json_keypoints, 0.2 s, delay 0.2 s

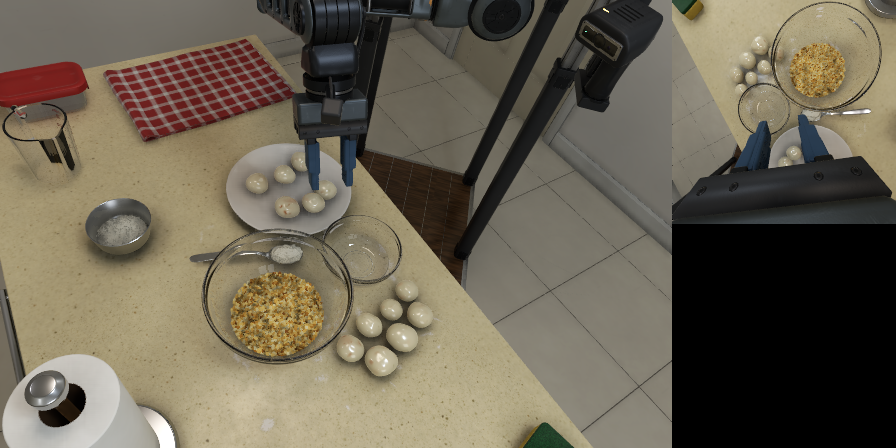R 776 -198 204, 29 19 -94, 45 -89 -4, 40. Camera 1264 -128 717, -62 -6 -78, -24 96 12
{"arm": {"points": [740.7, -221.8, 316.0, 762.5, -171.8, 205.0, 789.5, -225.2, 202.4]}}

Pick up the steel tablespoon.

{"arm": {"points": [758.6, -269.7, 299.2, 768.5, -212.9, 189.8, 810.8, -255.3, 188.0]}}
